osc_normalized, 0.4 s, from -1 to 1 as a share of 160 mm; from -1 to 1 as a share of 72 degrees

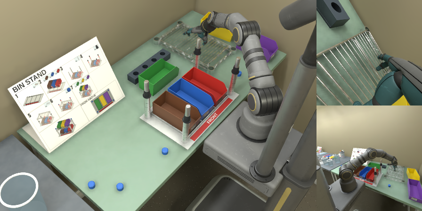R 584 -326 56, -2 -20 -98, 100 0 -2, 81, tips 13 2 99, 22 120 81, 3 102 98. Base. Camera -201 884 1146, 44 -51 -74, -75 -66 1

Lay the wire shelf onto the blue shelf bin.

[0.000, 0.000, -0.077, 0.000, 0.000, 0.000, -1.00, 0.000, 0.000, 0.000, 0.000, 0.000, 0.000, 0.000, 0.050, -0.007, 0.000, 0.000, 0.000]
